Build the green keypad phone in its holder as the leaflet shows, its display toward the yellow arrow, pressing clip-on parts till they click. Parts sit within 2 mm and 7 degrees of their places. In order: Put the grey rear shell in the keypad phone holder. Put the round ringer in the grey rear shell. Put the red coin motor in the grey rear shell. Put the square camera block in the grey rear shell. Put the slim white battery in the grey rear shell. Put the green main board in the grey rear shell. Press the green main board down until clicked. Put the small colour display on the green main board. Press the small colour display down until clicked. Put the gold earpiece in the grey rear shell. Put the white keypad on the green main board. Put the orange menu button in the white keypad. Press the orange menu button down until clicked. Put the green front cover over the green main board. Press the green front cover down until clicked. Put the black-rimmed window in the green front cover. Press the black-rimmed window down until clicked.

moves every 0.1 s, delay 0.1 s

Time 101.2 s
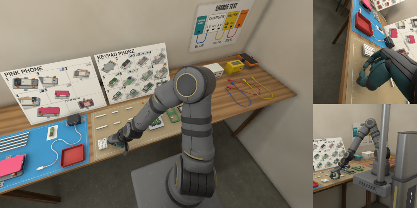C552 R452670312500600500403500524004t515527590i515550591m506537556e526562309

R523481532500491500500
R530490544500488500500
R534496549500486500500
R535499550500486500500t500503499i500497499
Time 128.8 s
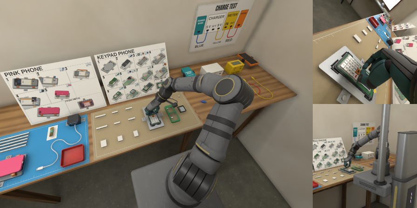C552 R496665355500600501406500467000t515532591i516546592m506536562e557575313

R502495500500505500500t500495500i499506500
R504492501500511500500t499489500i498511500
R508491502500522500500t499484500i498516500
R511494503500532500500t499482501i498518500
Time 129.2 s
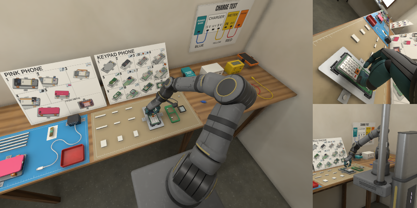C552 R497664355500600501403500474007t514525591i515554592m506536562e557574311

R513497503500539500500t499483505i498518506
R513499503500542500500t499486507
R513500504500542500500i499508506
R514500504500542500500i500504502
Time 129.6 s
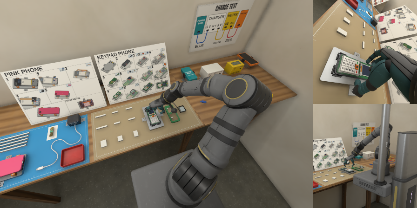C552 R501662356500600500402500519037t513506596i512574597m506536562e559567304

R514500504500542500500t500498501
R514500503500543500500
R514500503500543500500
R514500503500542500500
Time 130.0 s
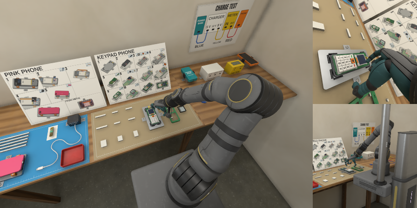C552 R506663358500600500423500564041t513503598i512576599m506536562e556561297

R514500504500542500500
R513500504500542500500
R513499504500542499500
R513499503500542499500
